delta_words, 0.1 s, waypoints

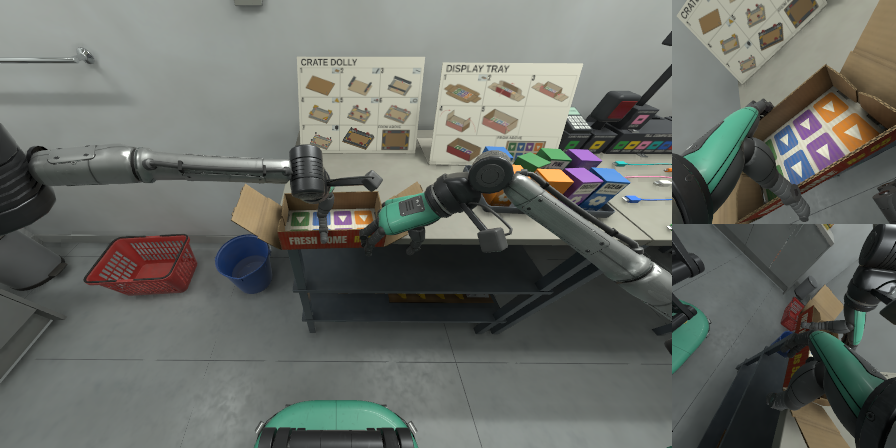R 112 377 274, 0 100 8, -100 0 6, 70, tips 15 6 125, 24 92 126, 6 89 125, -10 40 66, -21 39 59. L -23 391 380, 1 100 -2, -3 -2 -100, 96, tips 15 32 110, 21 -127 109, 4 -125 112, -12 -124 111, -28 -118 92. Base. Head 0 38. Camera 437, 0 74 67, 100 0 0

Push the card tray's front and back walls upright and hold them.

R right 80 up 10 near 10 ccw 1 close 8t501509500i500498499m500494500r500500500l499500500 L down 2 away 2 tipnear 1t500492505i500505504m500502501r500502501l500501501 B500501500 E503500
